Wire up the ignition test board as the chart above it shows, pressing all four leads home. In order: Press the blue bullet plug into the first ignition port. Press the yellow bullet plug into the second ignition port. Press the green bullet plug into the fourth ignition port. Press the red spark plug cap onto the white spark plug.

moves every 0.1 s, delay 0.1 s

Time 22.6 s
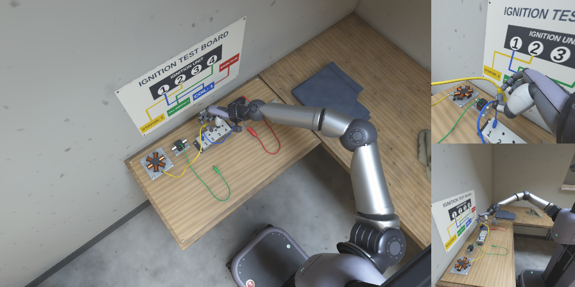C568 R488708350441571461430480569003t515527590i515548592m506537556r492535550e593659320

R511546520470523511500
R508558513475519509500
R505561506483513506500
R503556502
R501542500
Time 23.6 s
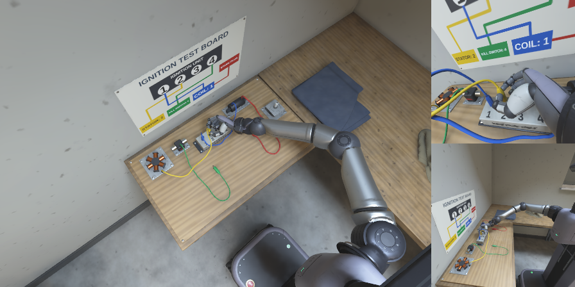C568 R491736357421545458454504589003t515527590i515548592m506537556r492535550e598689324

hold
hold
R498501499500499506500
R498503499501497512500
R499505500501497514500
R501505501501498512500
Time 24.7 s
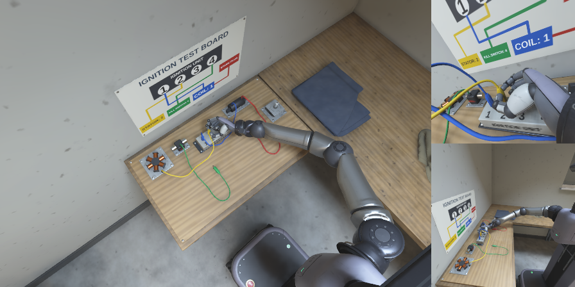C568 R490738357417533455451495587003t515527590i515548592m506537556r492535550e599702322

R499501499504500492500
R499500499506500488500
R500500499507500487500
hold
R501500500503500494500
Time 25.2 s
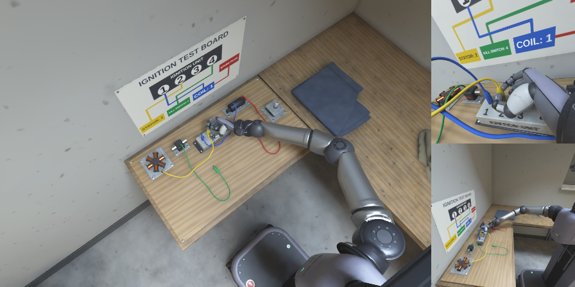C568 R490739357420541457451496587003t516527590i515548592m506537556r492535550e598697323

Rt499503499i501496499
Rt499504499i501495498r500501499
Rt499505498m500500499
Rt499506498i501494497m500501498r500501498
R499500498t500509496i502492495
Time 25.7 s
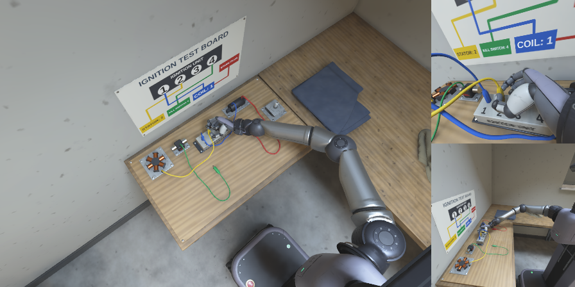C568 R491740357423548458451496587003t515527590i516548592m506537555r492536549e598693324

R499500498501500501500t501515492i503486491
R500501498t502522487i504481486
R500503498i503481485
R500507498t502523486i504480485m500500499
R500510498
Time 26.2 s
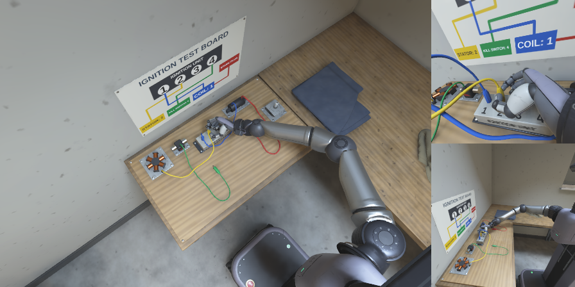C568 R491740357423548459451495587003t515527591i516547592m506538554r492536548e598694324

R500512498r500500499
hold
hold
R501509499
hold
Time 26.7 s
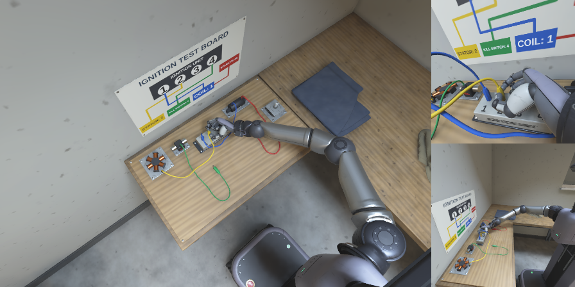C568 R491741356422548459451494587002t516528591i516548592m506538553r492536547e598696323

R500505499
hold
hold
R500506499
R500508499
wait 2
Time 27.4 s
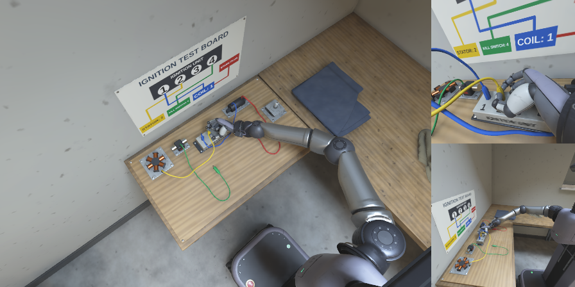C568 R491742357422548459451495587002t516528591i516548592m506538553r492536547e598697323

R500505499
R500502498
R500500498
R500497498t500517490i503483489
Rt500506497i501494497
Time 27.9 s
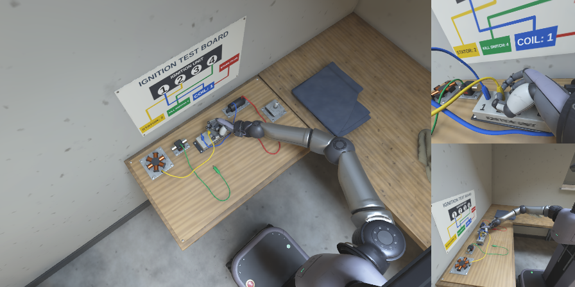C568 R491742357422548459451495587002t516528591i516548592m506538553r492536547e598696323

R501497499t500499500i500501500
Rt500498500i500502500
R502497499t500499500i500500499
R505495502t500499500i500501500
R510489504t500494500i500507500m500500501r500500501
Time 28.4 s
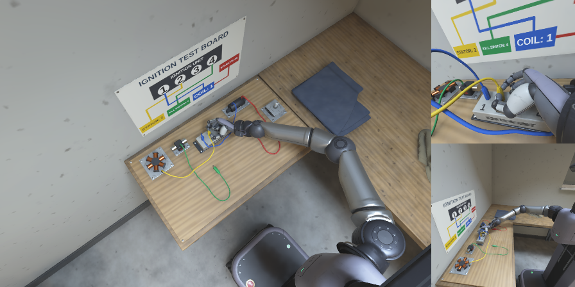C568 R491742357423548459451495587005t516526591i516550593m506538553r492536547e598695323

R516475507t499494500i499510499m500499504r500499504
R519459509501499500500i499507499m500500505r500499504
R517442507505496499500i499502499m500500505r500499504
R512431502510492498500t499500500m499500505r500499504
R507429493519485497500r500499504
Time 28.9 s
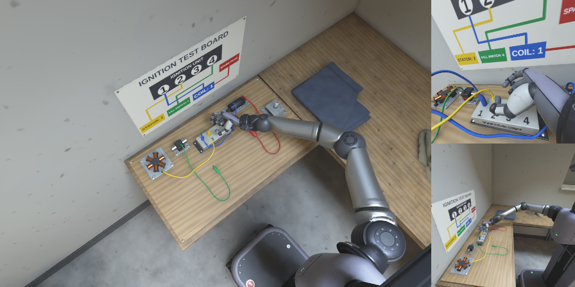C568 R496734359423548459450495587014t515521591i515558592m506537557r492535550e604687325

R503436484526480496500m500499503r500499503
R500450476533475495500
R499465469537472494500r500500501
R498479464540470493500
R498488461541469493500
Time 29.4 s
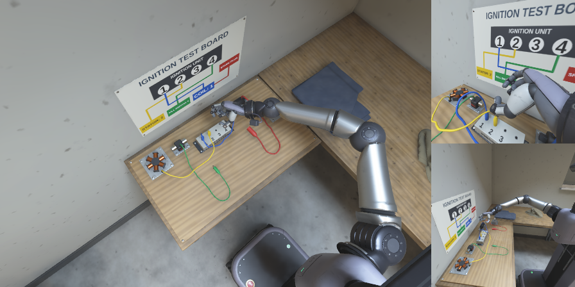C568 R498709354437566460429471565014t515521591i515558591m505536562r492534555e606670324

R499495458542468493500
R499499457542468493500
R500503456542469493500
R500505456543469492500
R501509456543469492500
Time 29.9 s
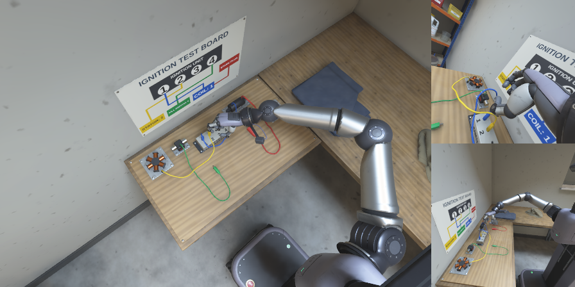C568 R499708339457588482410458508013t515521591i515558591m505536562r492534555e606663322

R501514457542470492500
R502524460540471492500
R502535465538473492500
R502550473533476493500
R501561481527481494500
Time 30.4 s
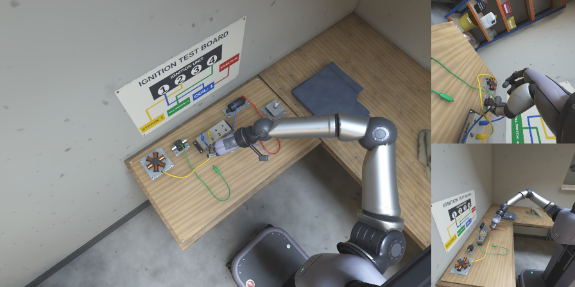C568 R500715325466592519414478453013t515521591i515558591m505536562r492534555e602654319

R501564488517487496500
R500559493509493498500
R500545497
R500531499
R500517499
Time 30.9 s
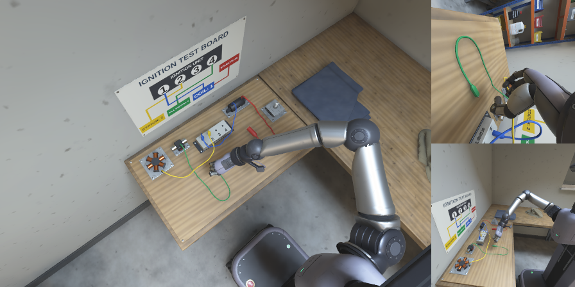C568 R500737321466587535424496436013t515521591i515558591m505536562r492534555e593658320

hold
hold
hold
hold
R501506499
R501514499
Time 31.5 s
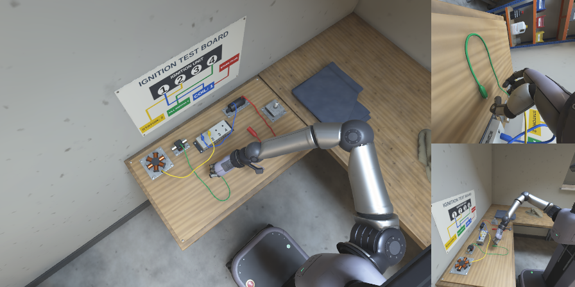C568 R500742321466587535424496435013t515521591i515558591m505536562r492534555e592661320

R501521499
R501524499
R500524499
R500522498
R500517499
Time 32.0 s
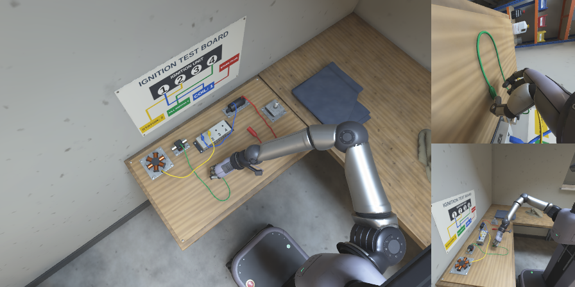C568 R500749321466587535424496436013t515521591i515558591m505536562r492534555e591666322

R500512499
R500507499
hold
hold
hold
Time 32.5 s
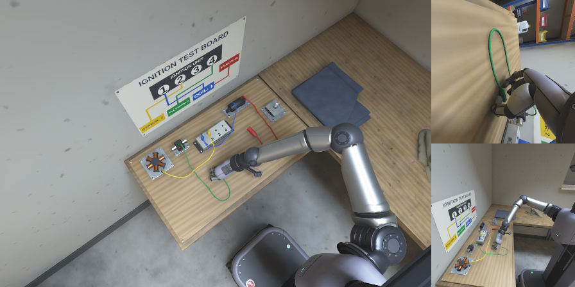C568 R500753321466587535424496436013t514521590i515558591m505536562r492534555e590669322

R500500499t501505500i500495500
R500499499
Ri500495500
Ri501495500
Ri500495500
Rt500501500i500495500
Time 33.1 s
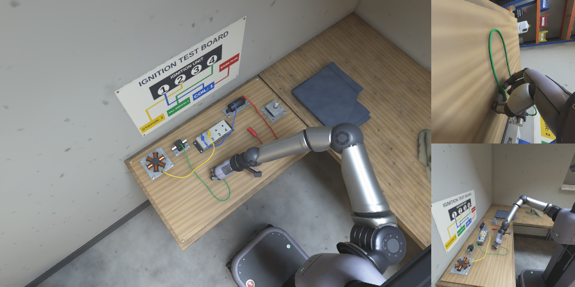C568 R500753321466587535424496435006t514526590i515552591m506536562r492534555e590669322

Rt500502500i500495500
R500497499t500500499i500499499
R500490499t501503498i501497497m500500499r500500499
R499478499500501500500t501506497i501495496m500500497r500500497
R499456499499502500500t501504499i501497499
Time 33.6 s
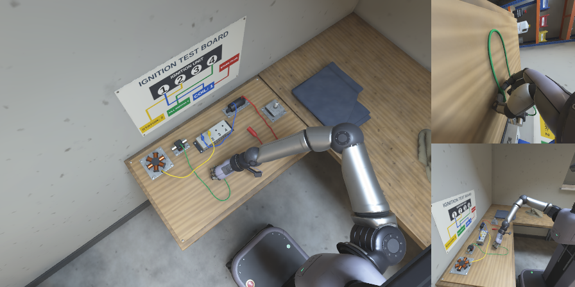C568 R501753321466587535424496435004t515526590i515549591m506536562r492534555e590668322

R500437499497504501500t500501500i500499500m500500497
R500421501492507502500m500500497r500500498
R501414504487512504500t500503499i500496499r500500498
R501417510480518507500m500500498r500500498
R503425517475523509500
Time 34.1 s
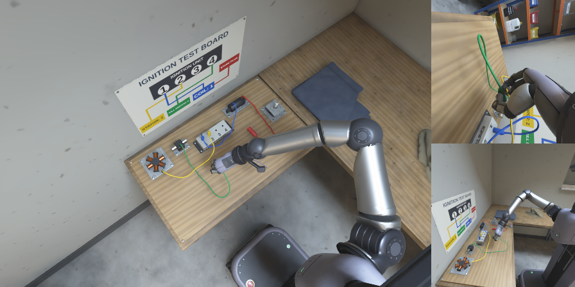C568 R500730321467589531420491441003t515526590i515549591m506536557r492534551e596655319

R504440526469528510500
R504455534466530511500m500501499r500501499
R505472541463533512500
R505484546461534513500
R506494549460535514500
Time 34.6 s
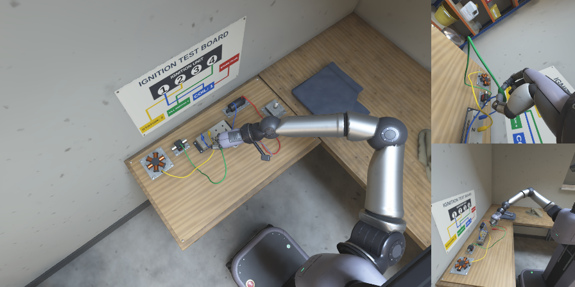C568 R502707331462592507408464482003t515527590i515548592m506537555r492535550e608653319

R506499550460535514500
R506503550460535514500
R506506549460535514500t500504499
R506509547460535514500
R505514545460535513500
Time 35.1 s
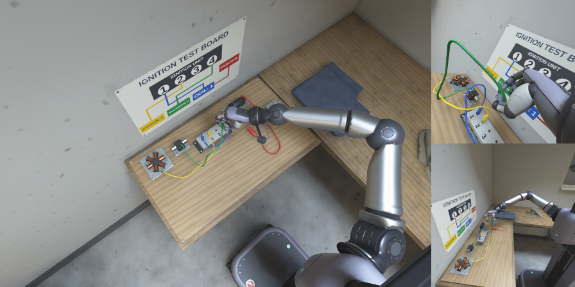C568 R503706349443580481423456547003t515527590i515548592m506537555r492535549e613662322

R504521540460534513500
R504530535461532512500i501496498
R503544526464530511500t501503499
R503555517468526510500
R502559509477520507500
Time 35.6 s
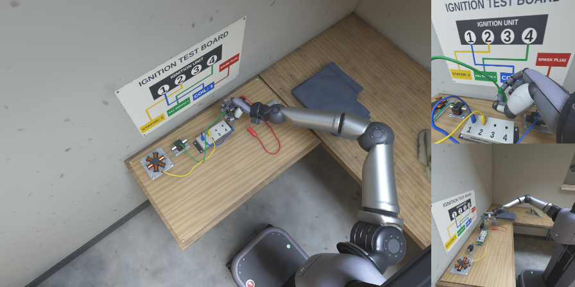C568 R504714365421556475460485590003t514527590i515548592m506537555r492535549e612671324

R501555503485513505500
R501543501492507502500
R501530499
R501517499
R500508498500501500500
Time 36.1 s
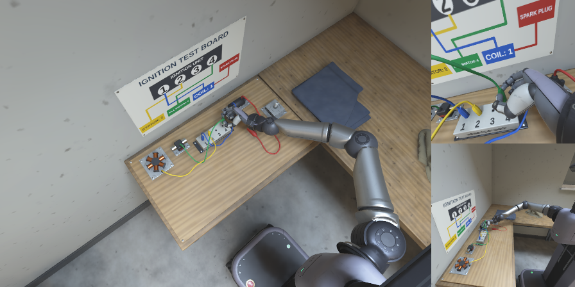C568 R504734367413545479478504598003t514527590i516548592m506537555r492535549e611688325

hold
hold
hold
hold
R498501499502499501500
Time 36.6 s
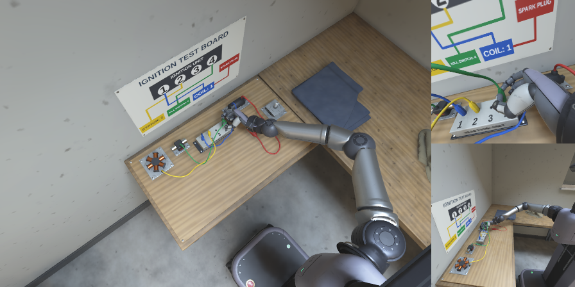C568 R504736367413545479479504598003t514527590i516548592m506537555r492535549e611690324

R498503500503498502500
R498505500
R499506500
R499506499
R500505499
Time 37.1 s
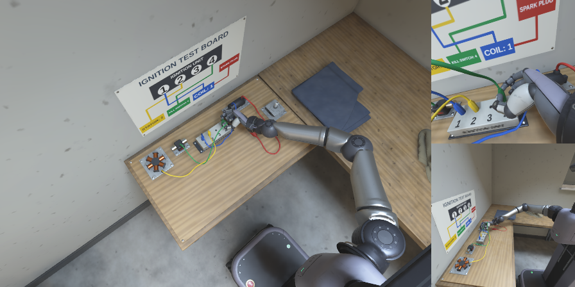C568 R504738368413544479477501597003t514527590i516548592m506537555r492535549e611694324

R500504499
R500502499
hold
Rt500504499
Rt500505499i501495498r500501499
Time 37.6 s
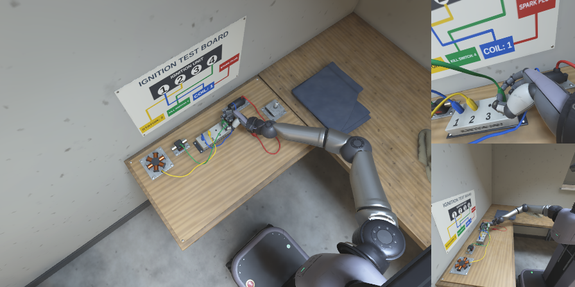C568 R504739368413544479477501597003t515527590i516548592m506537555r492535549e611695324

Rt500506498i501494497m500500499
Rt500508497i501492496
R500500498500500501500t501514493i502486492
Rt502521487i504481485
R500503498t503522487i505480485m500500499r500500499
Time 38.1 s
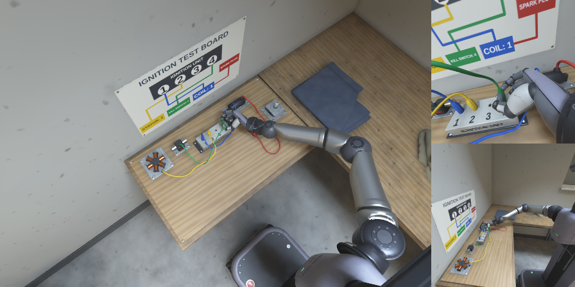C568 R504739367413544479477501597003t515527590i516547592m506537554r492536548e611695324

R500506498i504480484
R500509499t503522486
R500511498t503523486i505479484m500500499
R500510499
hold
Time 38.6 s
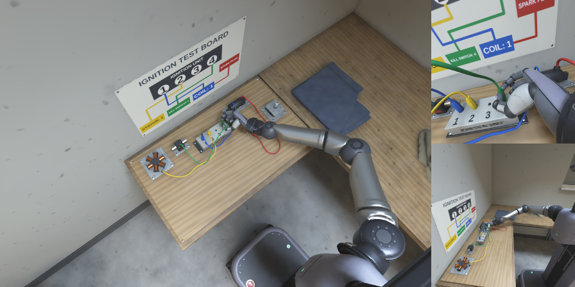C568 R504740367412543479477501597002t515528590i516548592m506537553r492536548e611698323

hold
hold
R501504499
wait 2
R501506499
R501508499
hold
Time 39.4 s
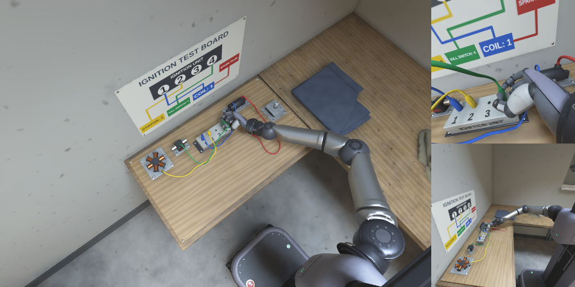C568 R504741367412543479477501597001t515529590i515548592m506537553r492536548e611699323

hold
R501505499
R501503499
R500500499
R500497499
R501497499t501515492i503485489m500500502r500500501
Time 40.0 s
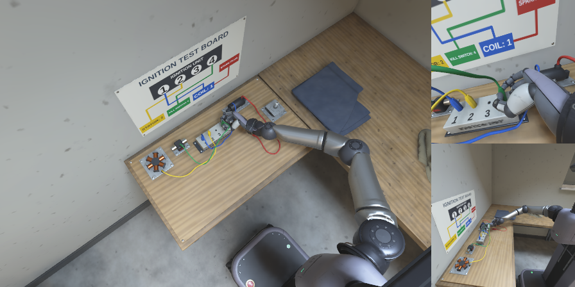C568 R504741367412543479477501597001t515529590i515548592m506537553r492536548e611699323

Rt500502498i501499496m500499506r500499504
R502497499t500493501i499509499m500498507r500500506
R503497499t500498500i499504499m500499506r500499505
R507494501t499490501i498512500m499501504r500499504
R513490502i499508500
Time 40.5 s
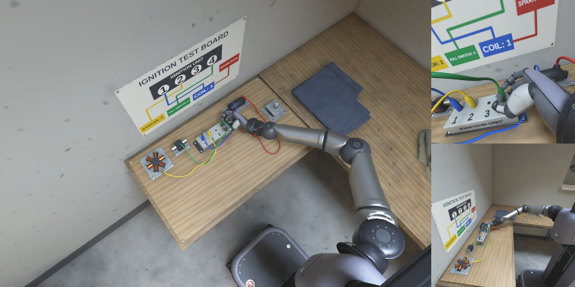C568 R504741367412543479477501597007t515525590i515553591m506536560r492535553e611697323

R521476504501499500500t499493501
R527460505502498500500t500497500m500500501
R527442504507493499500
R524431502513487497500t500500499
R521432499521480495500
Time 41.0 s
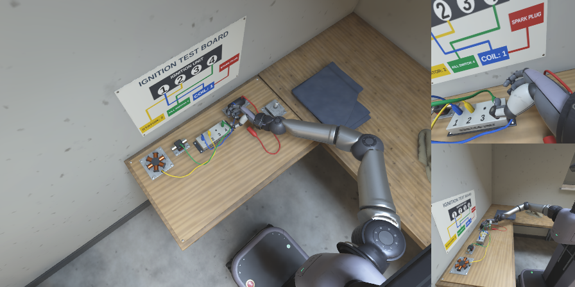C568 R512731369413544478475499597019t514517591i514561591m505537562r492534555e618689324

R520440497528474494500
R521455495534469493500
R522469494538466492500e511492496
R522481493540465491500e507496497
R522488492541465491500e503498499
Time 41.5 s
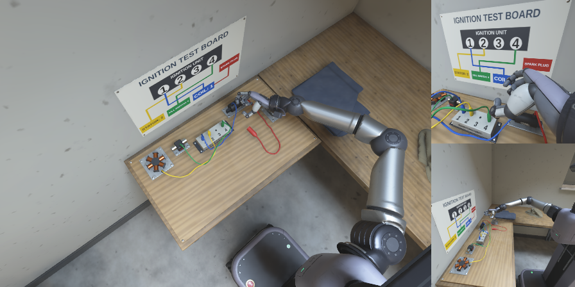C568 R520710368426560470444470577019t514518590i514561591m505537563r492534555e625676322

R521492491541466490500
R521495490541466490500
R521498489542466489500
R520500488542466488500
R518503488542466487500
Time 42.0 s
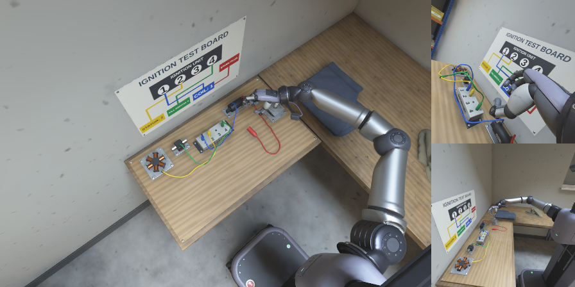C568 R529707365447583481415451520019t514518590i514561591m505537563r492534555e626675322

R516509488541467487500
R514520488540467487500
R512534489539468487500
R510550491535472487500
R506563493529476489500
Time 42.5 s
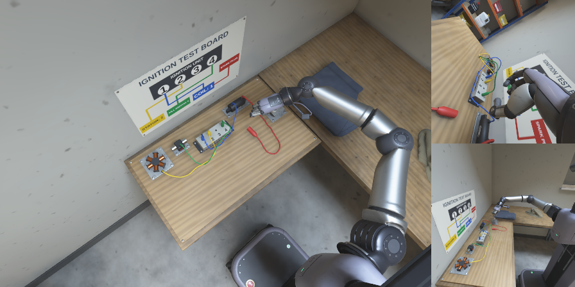C568 R536713362465593512414472458019t514518590i514561591m505537563r492534555e626673321

R503566495520483492500
R501561497512490495500
R500546498
R501532498
R501518498
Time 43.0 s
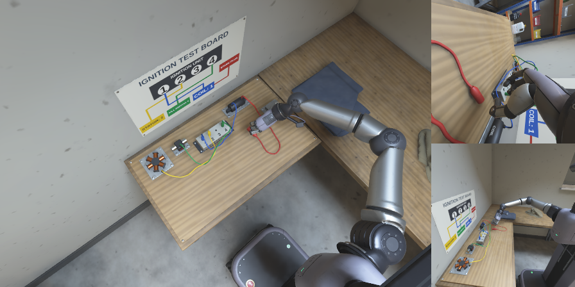C568 R538734361469591529424495435019t514518590i514561591m505537563r492534555e624677322

hold
hold
hold
hold
R499506499
R500514499
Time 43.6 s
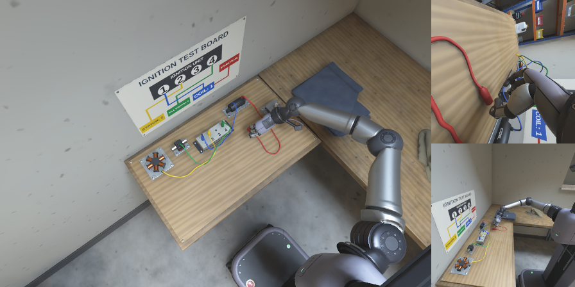C568 R538741361470590530424496435019t514518590i514561591m505537563r492534555e624679323

R500521499
R500523500e497513502
R500522499
R500520499
R500515499
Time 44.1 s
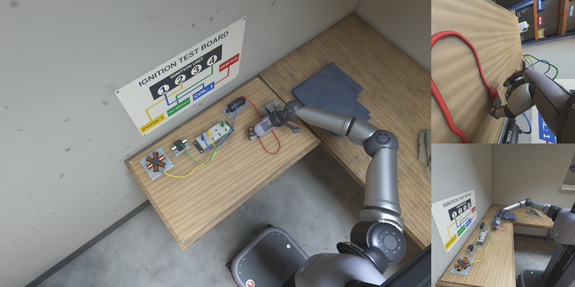C568 R538747361470590530424496435019t514518590i514561591m505537563r492534555e622682323

R500511499
hold
hold
hold
hold
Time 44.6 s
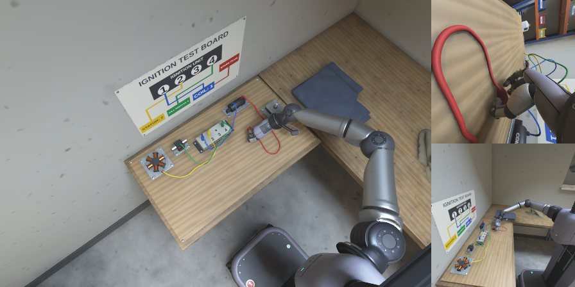C568 R539752361470590530424496435019t514518590i514561591m505537563r492534555e621684323

Rt500504500i500496500
Rt500505500i500495500
Rt501504500
Ri501495500
Rt501502500i501495500
Rt500502500
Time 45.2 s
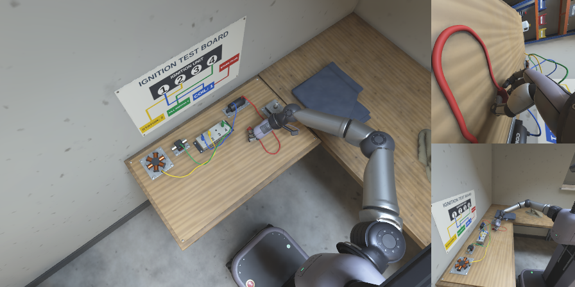C568 R539753361470590530424496435012t514522590i514556591m505537563r492534555e621684323

Rt500503500i500495500
R500498499t500500499i500498499
R500491499t500504498i501495497m500500498r500500499
R500480499t501508496i502492495m500500497r500500497
R499459499499501500500t501510496i502491495
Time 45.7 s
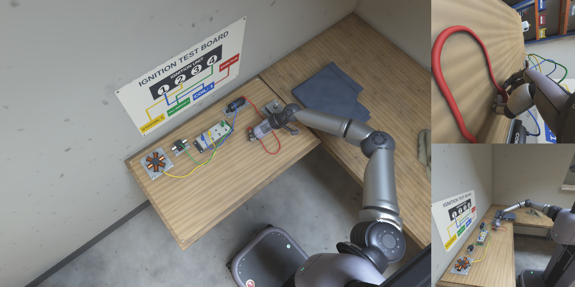C568 R539752361470590530424496435008t515524590i515552591m505537561r492534555e621684323

R499440499498502501500t501511496i502490496m500500497
R500426500494505502500r500500498
R501420501489509503500t501511495i501489495m500500497r500500498
R504422505482515505500t501512495i500488494r500500498
R506429509476520507500t501513494m500500497r500500498
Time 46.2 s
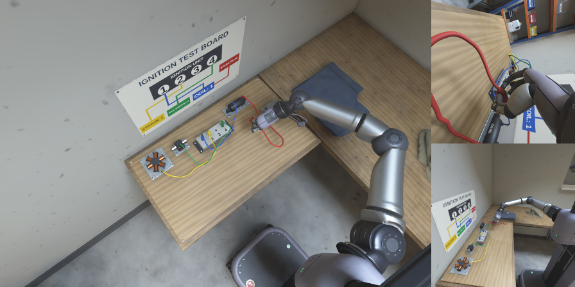C568 R539728362470592525421490440007t515525590i516552592m505537557r492534551e625676322

R510443514471524509500r500500498
R513459518467527510500m500500498r500501498
R516475521464530510500
R517487523463531511500m500501498r500501499
R518496525462532511500
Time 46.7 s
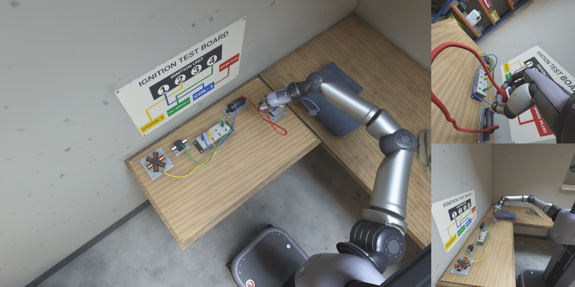C568 R543709367463593498409463480007t515524591i515552592m505537554r492535548e629673320

R520501526461532511500
R521504527461532511500i503487493r500501499
R522506527461531511500
R522507527461531510500
R522508526461531510500
